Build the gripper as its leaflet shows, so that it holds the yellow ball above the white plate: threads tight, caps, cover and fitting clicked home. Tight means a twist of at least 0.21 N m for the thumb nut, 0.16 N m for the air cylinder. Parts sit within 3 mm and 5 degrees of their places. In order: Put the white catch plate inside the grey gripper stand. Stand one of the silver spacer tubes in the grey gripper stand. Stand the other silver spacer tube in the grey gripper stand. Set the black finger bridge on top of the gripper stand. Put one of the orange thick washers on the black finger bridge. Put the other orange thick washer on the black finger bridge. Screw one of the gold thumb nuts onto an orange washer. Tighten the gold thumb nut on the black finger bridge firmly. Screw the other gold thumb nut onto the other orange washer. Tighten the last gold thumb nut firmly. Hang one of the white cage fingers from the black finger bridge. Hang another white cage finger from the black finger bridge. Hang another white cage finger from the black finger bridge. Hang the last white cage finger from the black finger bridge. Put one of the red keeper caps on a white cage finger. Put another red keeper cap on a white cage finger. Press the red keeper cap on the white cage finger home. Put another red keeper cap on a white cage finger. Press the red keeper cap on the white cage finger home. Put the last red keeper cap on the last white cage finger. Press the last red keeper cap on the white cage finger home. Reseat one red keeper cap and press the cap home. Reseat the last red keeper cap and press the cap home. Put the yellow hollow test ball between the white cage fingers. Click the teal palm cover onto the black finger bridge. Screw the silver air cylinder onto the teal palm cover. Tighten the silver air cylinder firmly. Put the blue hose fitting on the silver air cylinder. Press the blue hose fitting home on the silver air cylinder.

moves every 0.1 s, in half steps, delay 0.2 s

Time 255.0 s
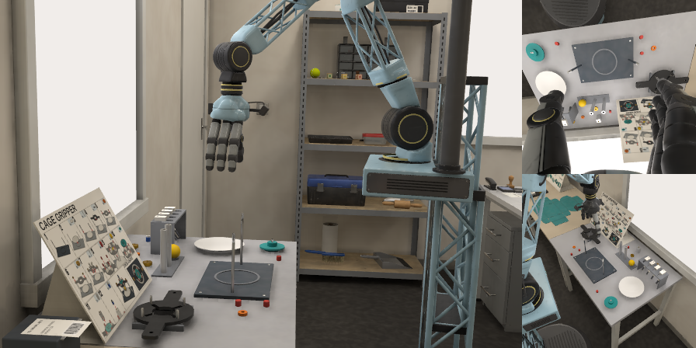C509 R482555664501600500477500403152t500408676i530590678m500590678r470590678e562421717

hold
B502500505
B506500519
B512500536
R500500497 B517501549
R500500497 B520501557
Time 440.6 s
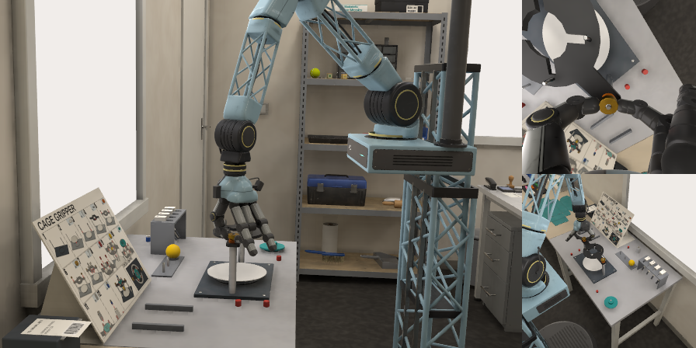C509 R486605637500600501567501426022t500475657i530615665m500521659r470610669e521433677

Ri500509493r500506496
Ri500511492m500474486r500506496
Ri500513490r500506496
Ri500508492r500506496
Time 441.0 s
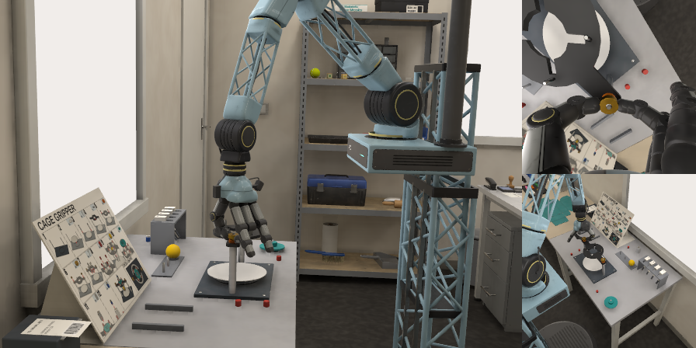C509 R486605637500600501567501426022t500476657i530614666m500521659r470608670e521433677

Rr500506496
Ri500505495r500506495
Rr500506495
hold
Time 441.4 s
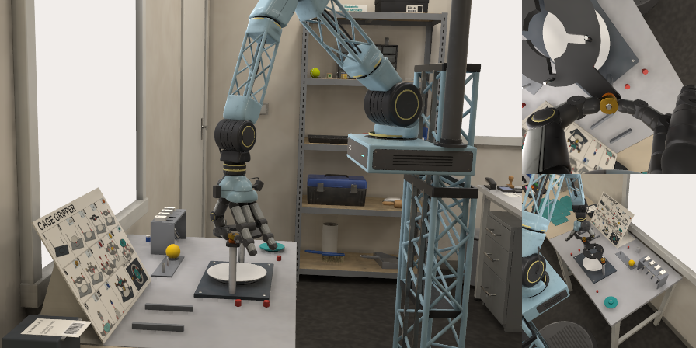C509 R486605637500600501567501426022t500476657i530621661m500521659r470615666e521433677

hold
hold
R500498500500532500500
R498498501500566500500
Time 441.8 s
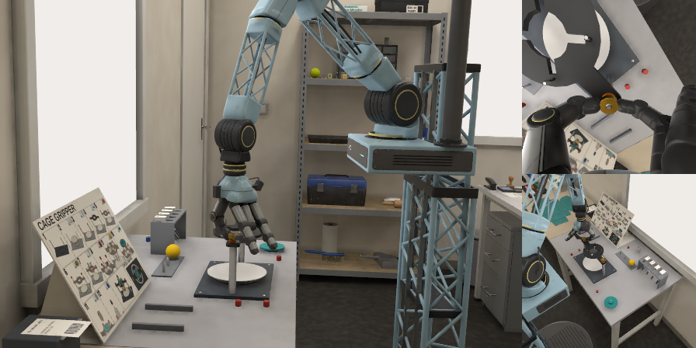C509 R486605637500600501567501426022t500476657i530622660m500521659r470619662e521433677

R498498501500588500500
R500498503500602500500
R501498502500608500500
R501498502500608500500e533498457
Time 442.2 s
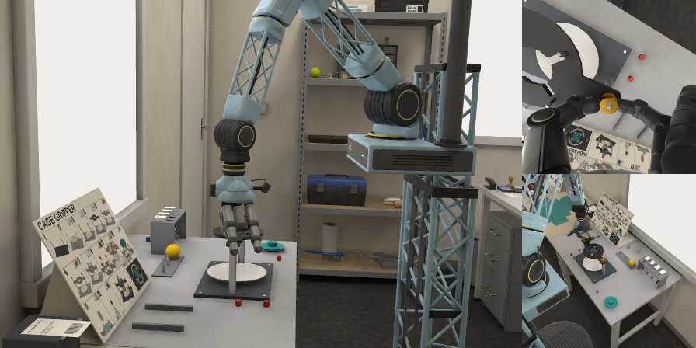C509 R486605637501600501513501401022t500476657i530622659m500521659r470619661e525432671

R501498502500608500500
R501498502500608500500
R502498499500608500500
R502498499500608500500
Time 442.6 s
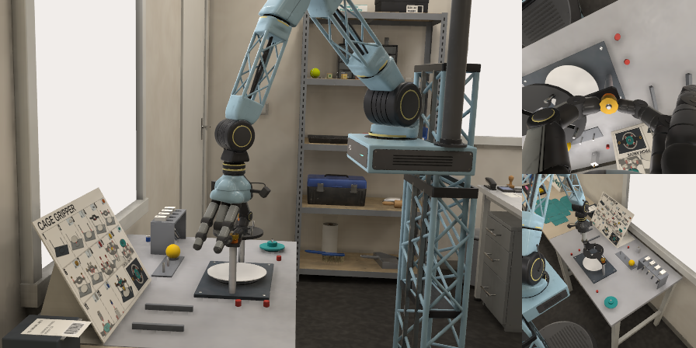C509 R486605638501600500436501423022t500476657i530622659m500521659r470619661e531432663

R502498499498608501500e537506453
R502498499498608501500
R502498496500608500500
R500498497500608500500
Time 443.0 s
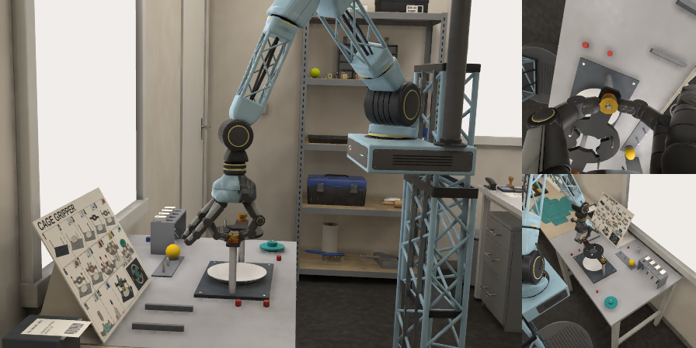C509 R486605638500600499400500493022t500476657i530622659m500521660r470619661e539433654

R500498497500608500500
R500498497500608500500
R499498496500604500500
R499498496500600500500
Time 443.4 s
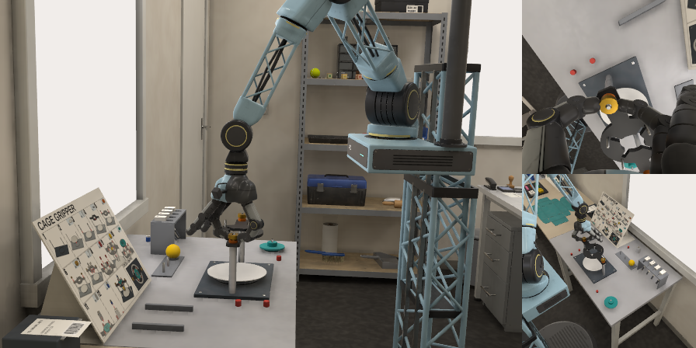C509 R487605638500600499427501568022t500476657i530622659m500521660r470620661e546436644

R499498496500592500500e542524453
R499498496500580500500
R498498497500550500500
R498498497502520499500
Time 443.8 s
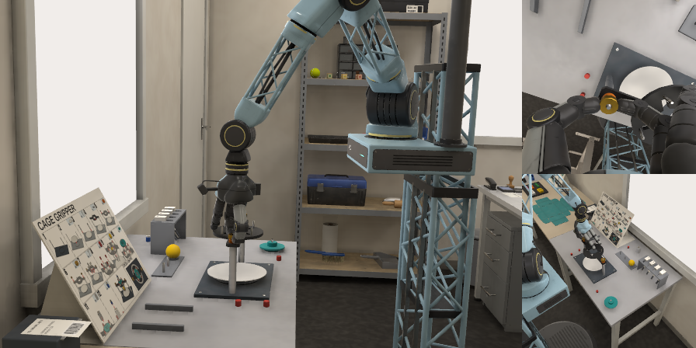C509 R487605637499600499486501599022t500476657i530622659m500521660r470619661e554440635

hold
hold
R498498497500518500500
R498498497500538500500
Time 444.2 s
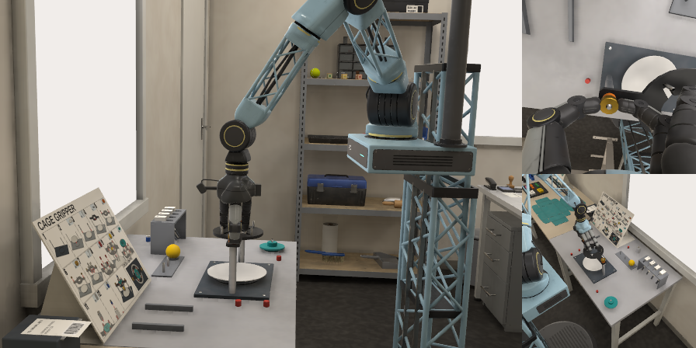C509 R487605637499600500496500600022t500476657i530622659m500522660r470619661e555441634

R499500498500546500500
R498500497499544498500
R496498498499528498500
R494498499500510500500
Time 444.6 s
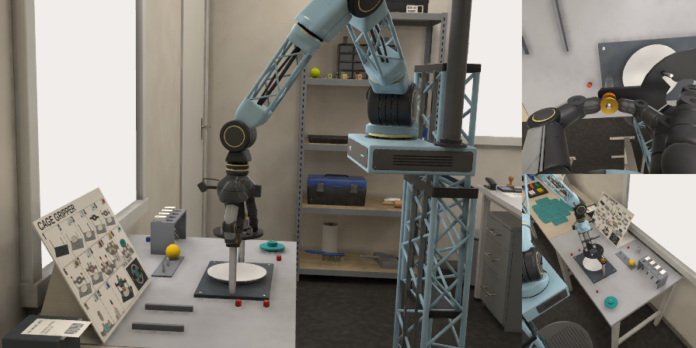C509 R488605637499600500525500597021t500477657i530622659m500521660r470619661e558443630

hold
hold
R493500501500518500500
R492500499500538500500e513518480
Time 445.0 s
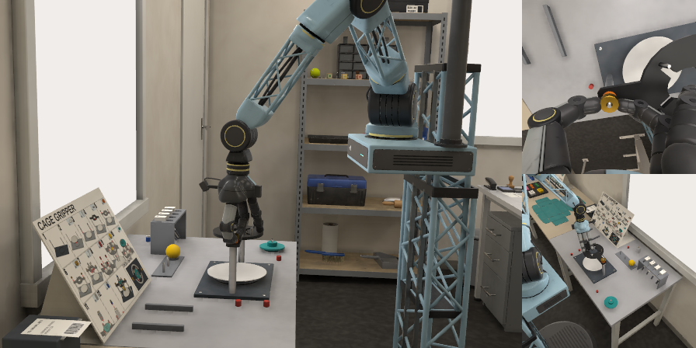C509 R488605637499600500530500596021t500477657i530622659m500522660r470619661e559444630

R492498499500548500500
R490498500499546498500
R491498502499528498500
R491500502500510500500
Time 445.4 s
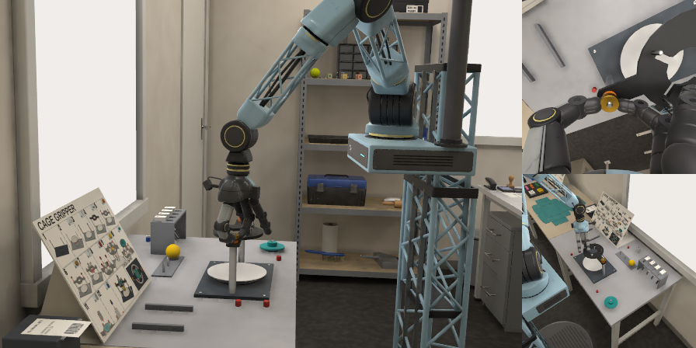C509 R488605636499600500557500582021t500477657i530622659m500522660r470619661e562446626

hold
hold
R490498503500520500500
R490498503500540500500
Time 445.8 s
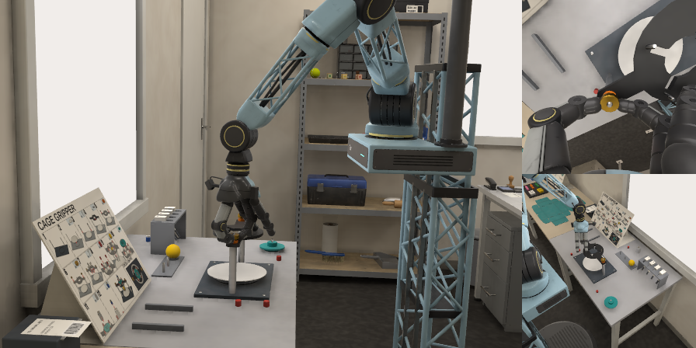C509 R488605636499600500560500580021t500477657i530622659m500522660r470619661e563447626

R490500503499548498500e511522481
R486498505499546498500e508520484
R486498508500528500500
R489498509500510500500
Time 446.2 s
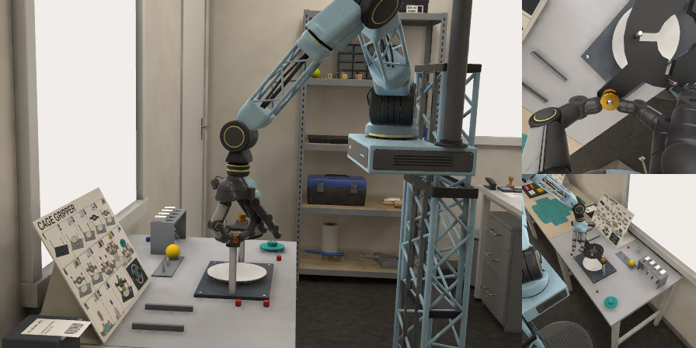C509 R488605635499600500581500558019t500478657i530622659m500521659r470619661e566450622

hold
hold
Rt500506497i500503497m500486494r500503497
Rt500499500i500501500m500499500r500501500
Rm500499500
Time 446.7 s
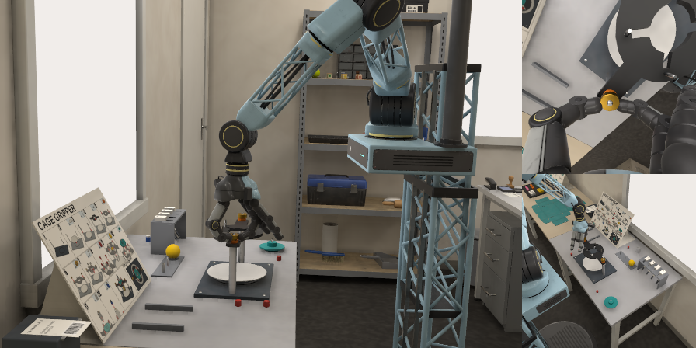C509 R487605635499600500584500554019t500478657i530622659m500521660r470620661e566451622

Rt500499500m500499500r500499501
Rt500499500i500499501m500498499r500499501
Rt500499500i500497503m500498499
Rt500495500i500498502m500501498
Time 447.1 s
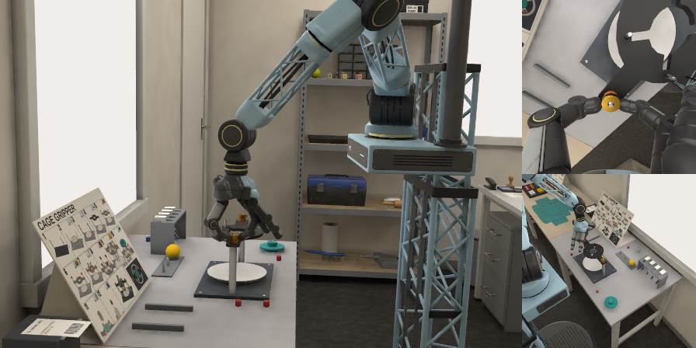C509 R486605636499600500584501554025t500477657i530622659m500525661r470620661e566451622

Rt500490500i500502498m500505498r500502498
Ri500504496r500504497
Rt500495501m500504499
Ri500505496m500501500r500503498
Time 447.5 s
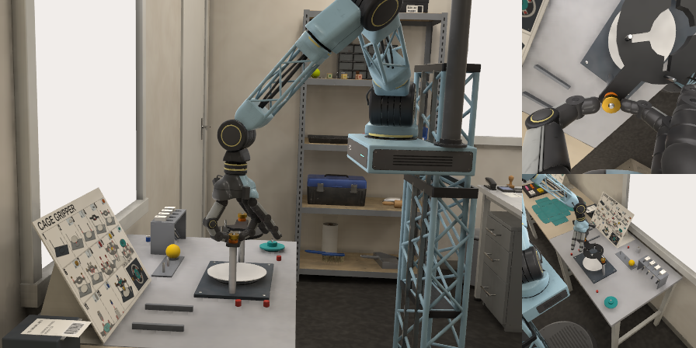C509 R486605636499600500584501554034t500471657i530621661m500529660r470621660e565451622

Rm500500501r500501499
Rm500499501
Rr500502498
hold
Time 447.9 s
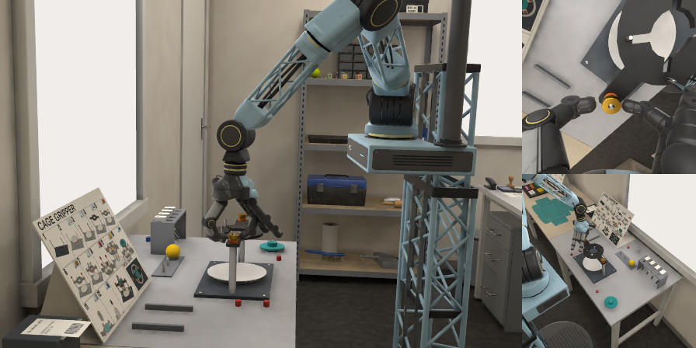C509 R486605636499600500584500554040t500468658i530624658m500531660r470623659e565451622

R500500500
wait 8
R500478503t500497500m500503500
R494458512500494500500
R471456548500472500500
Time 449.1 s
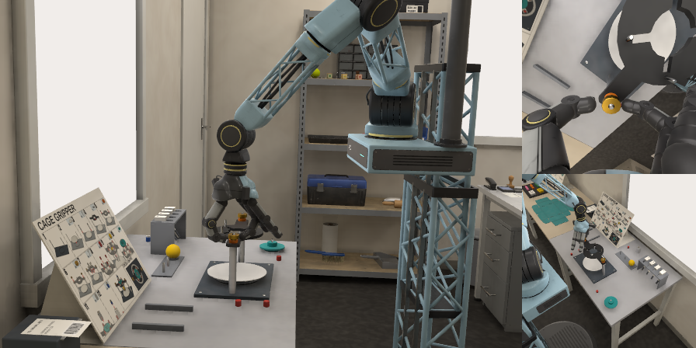C509 R486604636499600500584500554040t500467658i530625657m500531660r470623659e566450622

R445470586500452500500
R431484604500440500500e414474562
R434490604500434500500
R441494597502430499500
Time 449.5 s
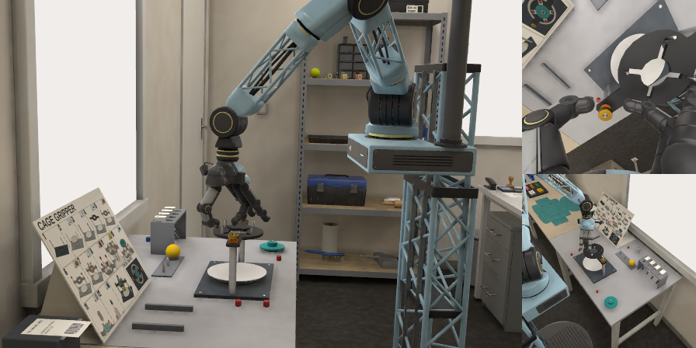C509 R476597651499600500563501577044t500465658i530625657m500533660r470623659e555442633

R439496595502430499500
R439500595501428502500
R441502594501426502500e426490578
R443500592500424500500e429496578
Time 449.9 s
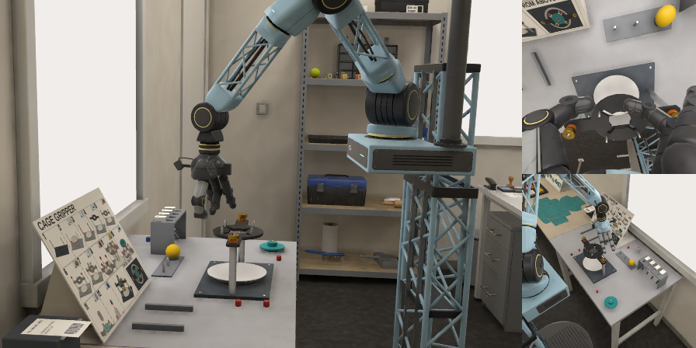C509 R463596672500600500515500599045t500465658i530625657m500533660r470623659e537439648

R441502594500422500500e431498584
R439504595500420500500e433500590
R441506597500422500500e436504590
R439506595500422500500e440506592
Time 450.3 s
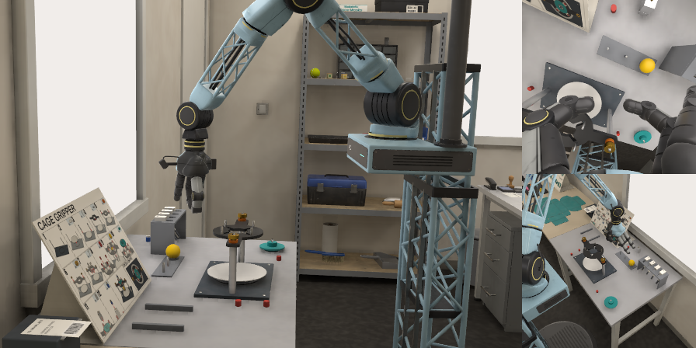C509 R451597692500600500458500591045t500465658i530625657m500533660r470623659e522439666

R438508596501422502500e441510594
R434508601500424503500e445516596
R434512604498426501500e446524597
R434518607500430500500e447532599
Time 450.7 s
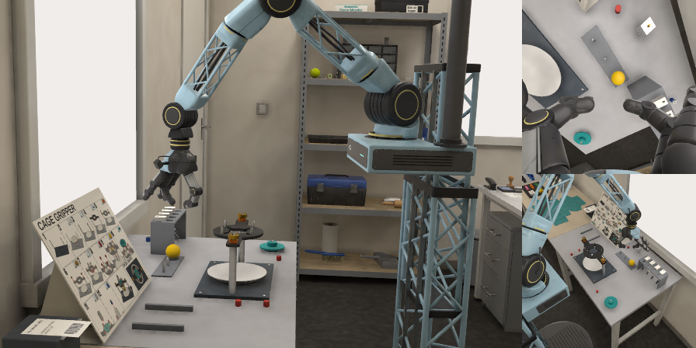C509 R437598713500600499415500553045t500465658i530625657m500533660r470623659e509441686

R437520599501440502500
R452524578501458502500
R470522549501474502500
R487512520
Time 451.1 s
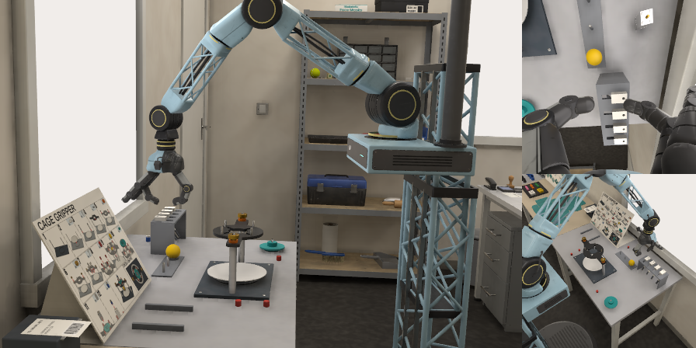C509 R425603733501600499401501511045t500465658i530625657m500533660r470623659e499449705

R497502502500498503500
hold
R500500500500500500500
hold
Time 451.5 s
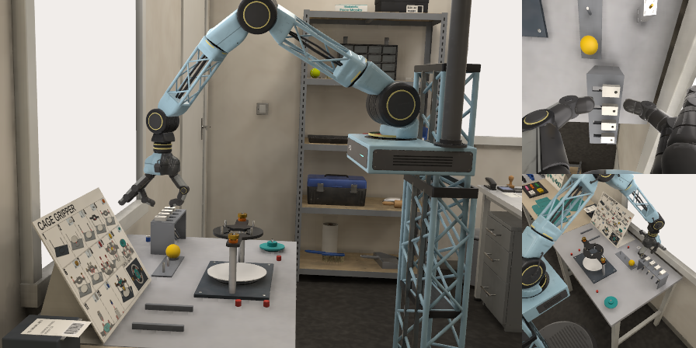C509 R423605735500600499400500506045t500465658i530625657m500533660r470623659e498450707

hold
R497518500
R496536501
R496548501
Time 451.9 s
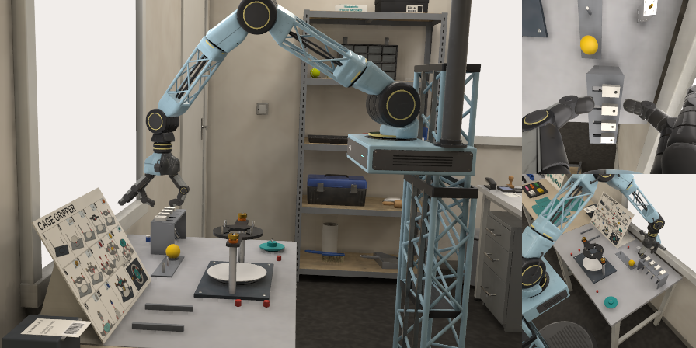C509 R423606736500600499400500506045t500465658i530625657m500533660r470623659e497451707

R498544501
R500532500
R502520499
hold
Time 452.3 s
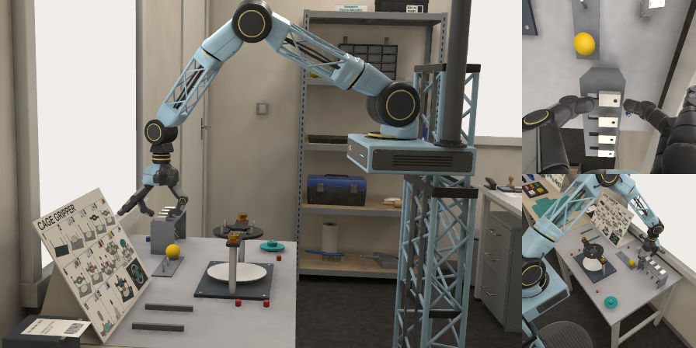C509 R422615736501600499400501506045t500465658i530625657m500533660r470623659e493458708

R502502499
R500500500
hold
Rm500498500r500502498
Rt500503500m500495500
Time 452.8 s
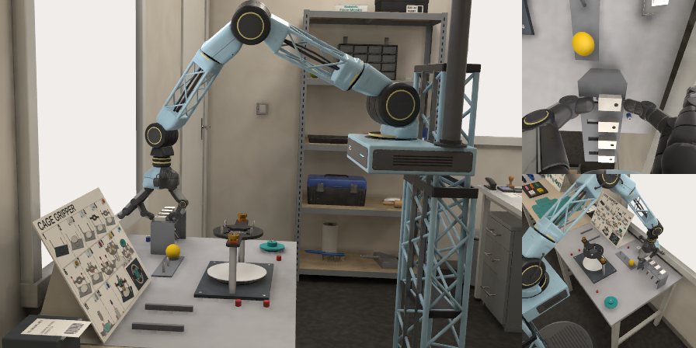C509 R422616736500600499400500506045t500465658i530625657m500533660r470623659e493458709

Rt500507500m500491500
Rt500510500m500500499
Rt500507500m500498499
Rt500501498i500497502m500492496r500501499
Rt500505496i500494505m500481492r500498501
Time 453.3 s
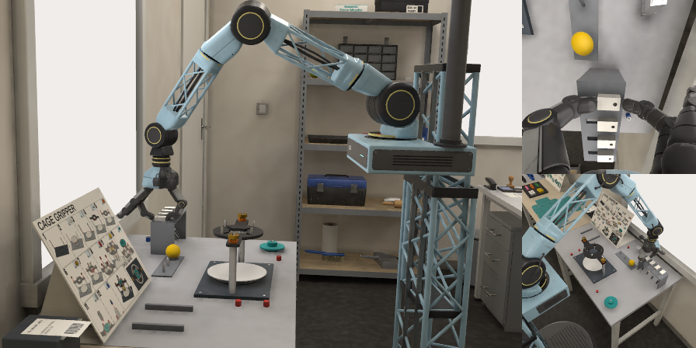C509 R422616736500600499400500506036t500472658i530625657m500532661r470622659e493458709

Rt500510494i500493506m500472487r500495504
Rt500512494i500492506m500476488r500493505
Rt500516493i500492506m500476489r500495504
Ri500492506r500497502
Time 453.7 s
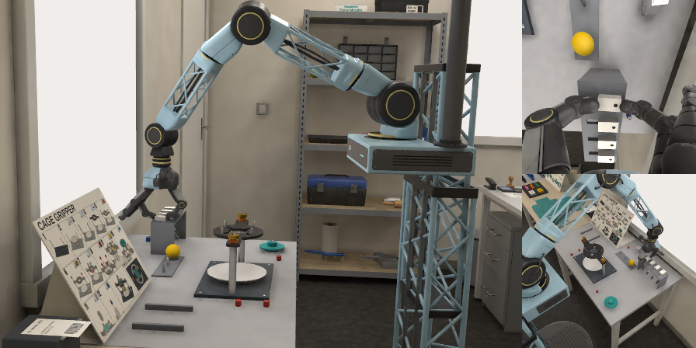C509 R422616736500600499400501506029t500472656i530619662m500525658r470615665e493458709

Ri500492505r500499501
Ri500492505m500475488
Ri500492505r500497502
Ri500492505r500498501
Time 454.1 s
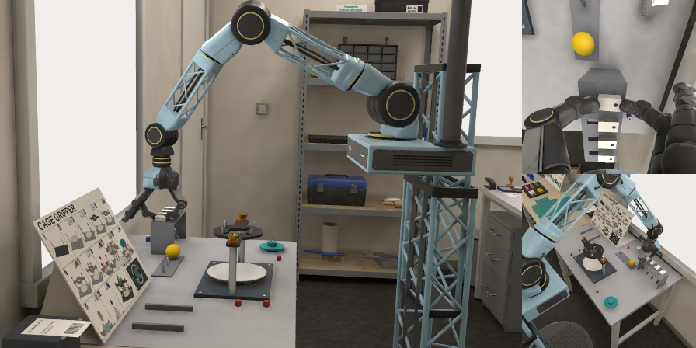C509 R422616736500600499400500506029t500474656i530608669m500526659r470609669e493458709

R500498500i500492504
R500484500r500499501
R500464500i500496502r500496502
R500442500i500497501r500497502
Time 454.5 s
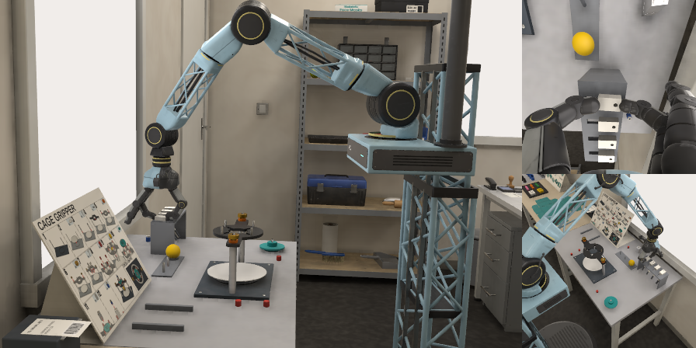C509 R422616736501600499400501506029t500474657i530599675m500526659r470607671e493457709

R500428500500498500500e527456489
R500420500r500498501e530452487
R501420502r500499500
R502418499500502500500
